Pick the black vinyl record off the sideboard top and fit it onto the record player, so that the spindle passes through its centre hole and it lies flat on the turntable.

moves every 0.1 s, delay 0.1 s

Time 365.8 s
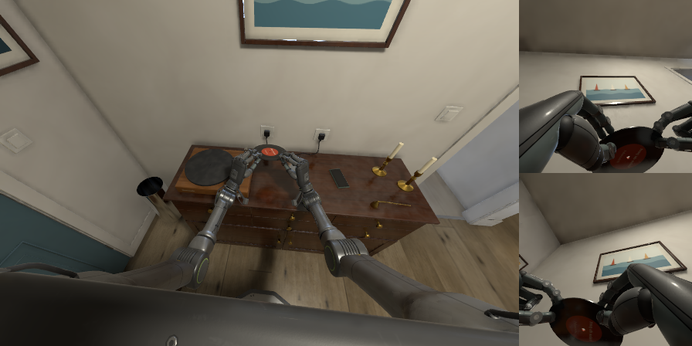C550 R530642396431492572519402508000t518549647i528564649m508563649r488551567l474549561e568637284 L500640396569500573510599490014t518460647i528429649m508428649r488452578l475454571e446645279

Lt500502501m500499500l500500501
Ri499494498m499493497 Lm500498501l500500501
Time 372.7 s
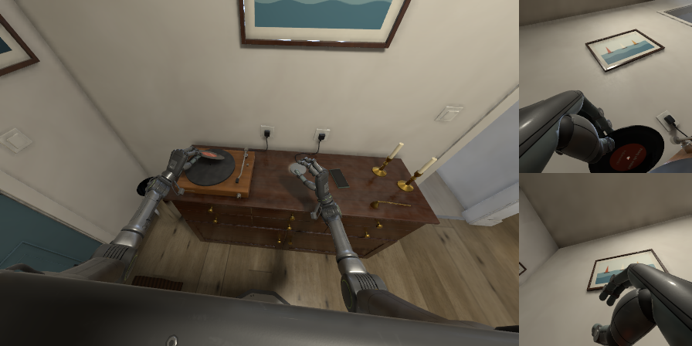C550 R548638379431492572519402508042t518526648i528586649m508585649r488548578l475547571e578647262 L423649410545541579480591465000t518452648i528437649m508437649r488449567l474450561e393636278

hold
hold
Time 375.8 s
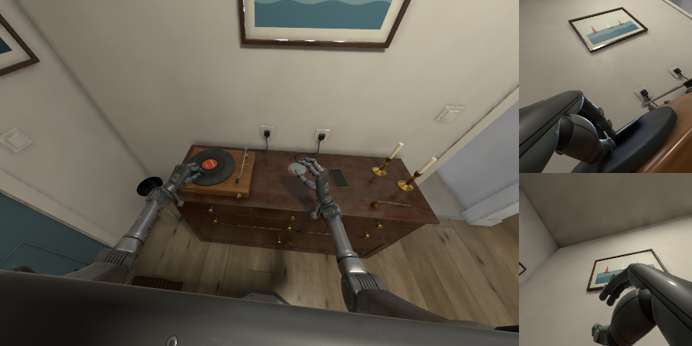C550 R548638379431492572519402507042t518526648i528586649m508585649r488548578l475547571e578647262 L419674404540558570471581449001t518456649i528437648m508437648r488449567l474450561e394638276

Lt500501500
Lt499500500i499497500m501497500
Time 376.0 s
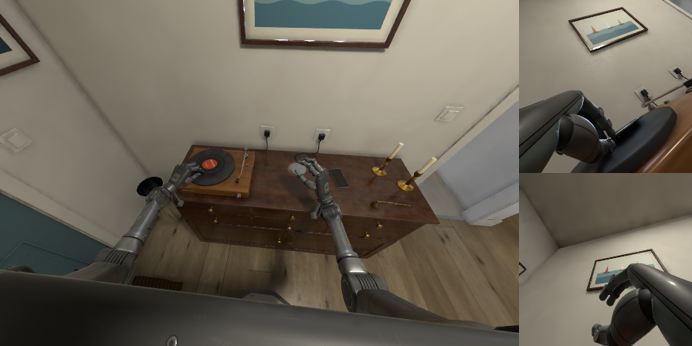C550 R548638379431492572519402507042t518526648i528586649m508585649r488548578l475547571e578647262 L419674404540559570471581449003t518455649i528435648m508435648r488449567l474450561e394638276

Lt500501500i499497500m501497500
L501499499500500500500t500501500i500497500m501496500
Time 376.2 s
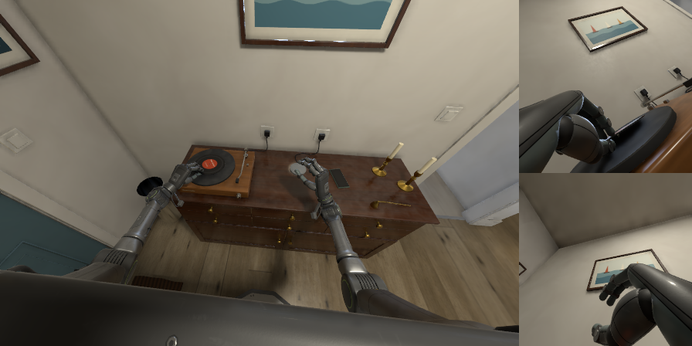C550 R548638379431492572519402508042t518526648i528586649m508585649r488548578l475547571e578647262 L419674404540559570471581449005t518455648i528433648m509432648r488449567l474450561e394638275

Li501497500m500496500
Lt500501500i502497500m500496499
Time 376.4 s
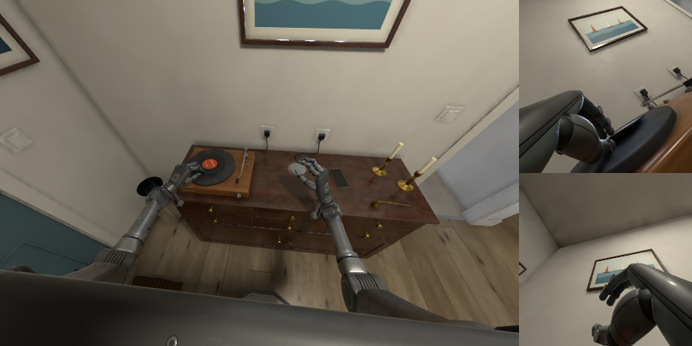C550 R548638379431492572519402508042t518526648i528586649m508585649r488548578l475547571e578647262 L419674404540559570471581449007t518455648i528431648m509430648r488449567l474450561e394638275

Li501497500m500496500
Li501497500m500496500
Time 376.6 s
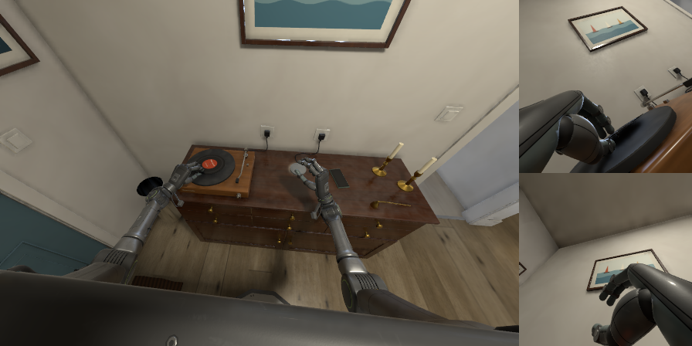C550 R548638379431492572519402507042t518526648i528586649m508585649r488548578l475547571e578647262 L419674404540559570471581449009t518455648i529429648m509427648r488449567l474450561e394638275

Lt500500501i501496500m500498501
Lt500500501
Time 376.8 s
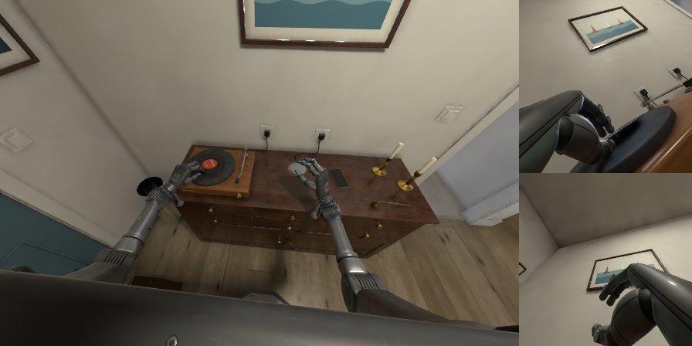C550 R548638379431492572519402507042t518526648i528586649m508585649r488548578l475547571e578647262 L420674404540559570471581449011t518455648i529428648m509425648r488449567l474450561e394638275

Lt500501500
Lt500501500
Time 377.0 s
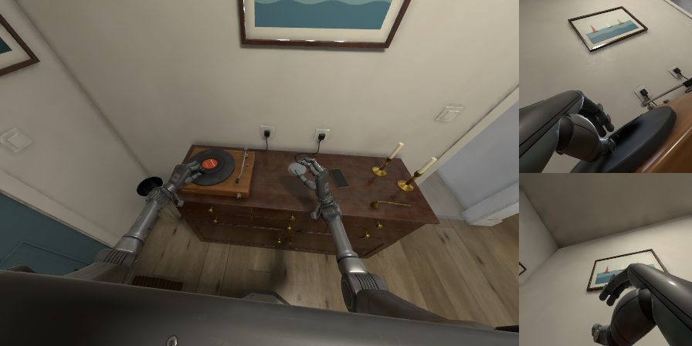C550 R548638379431492572519402507042t518526648i528586649m508585649r488548578l475547571e578647262 L420674404540559570471581449012t518454648i530425648m509425649r488449567l474450561e394638275

hold
L500498498
L500499497
L499499496
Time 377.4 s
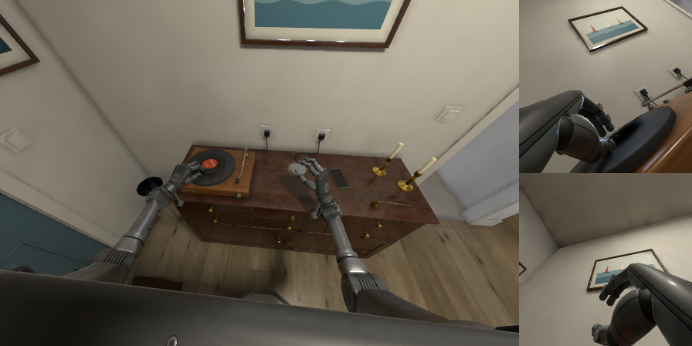C550 R548638379431492572519402508042t518526648i528586649m508585649r488548578l475547571e578647262 L419674403540559570471581449012t518455649i530425648m509425649r488449567l474450561e394638275

L498498495
L497498494
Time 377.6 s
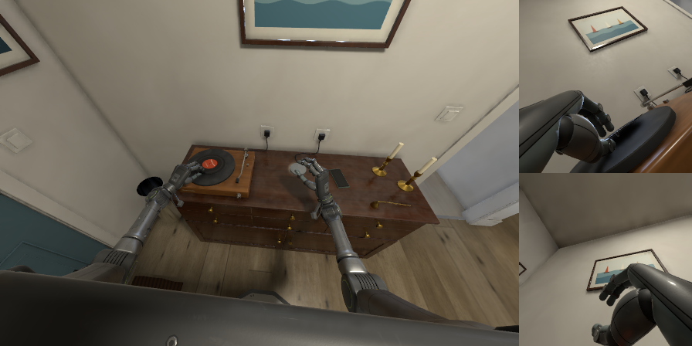C550 R548638379431492572519402508042t518526648i528586649m508585649r488548578l475547571e578647262 L419674403540559570471581449012t518454649i530425648m509425649r488449567l474450561e394638274

L497498493
L497497492
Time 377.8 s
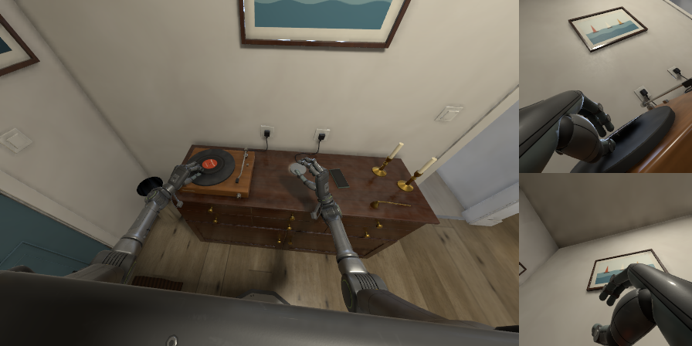C550 R548638379431492572519402508042t518526648i528586649m508585649r488548578l475547571e578647262 L418674402540559570471581449012t518454649i530425648m509425649r488449567l474450561e393638273

L497495490
L495492487
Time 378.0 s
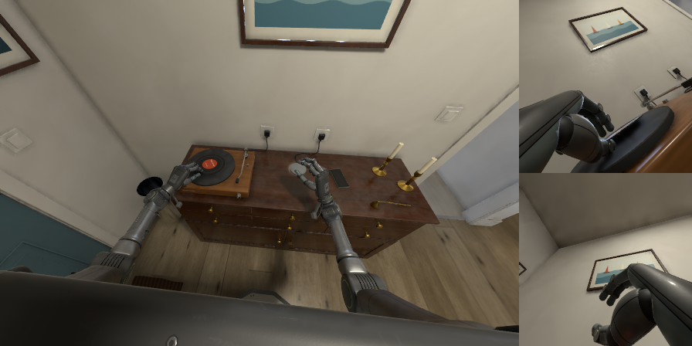C550 R548638379431492572519402508042t518526648i528586649m508585649r488548578l475547571e578647262 L418674401540559570471581449012t518455649i530425648m509425649r488449567l474450561e392638272

L492488483i498500500m498499500
L490479480i498499500
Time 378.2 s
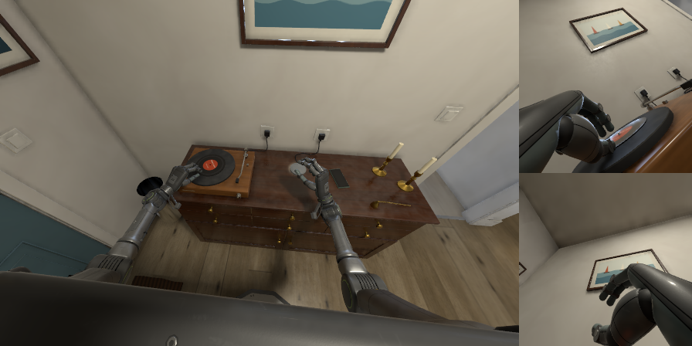C550 R548638379431492572519402508042t518526648i528586649m508585649r488548578l475547571e578647262 L417673399540559570471581449012t518455649i530425648m509425649r488449567l474450561e390638269

L488470476i498499501
L487460475i498499501m498499501
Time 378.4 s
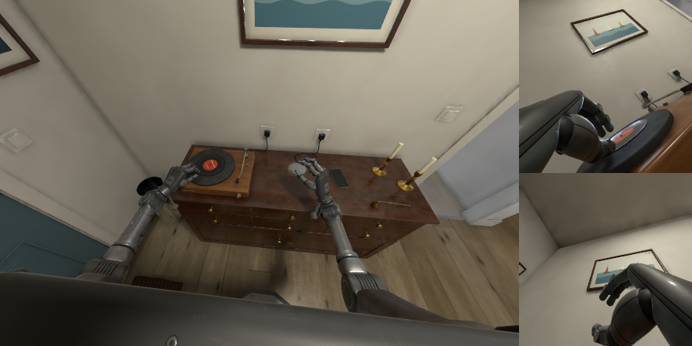C550 R548638379431492572519402507042t518526648i528586649m508585649r488548578l475547571e578647262 L415670396540559570471581448013t518455649i528425648m507424649r488449567l474450561e387638264

L487454474m498499500
L488453476i498500500
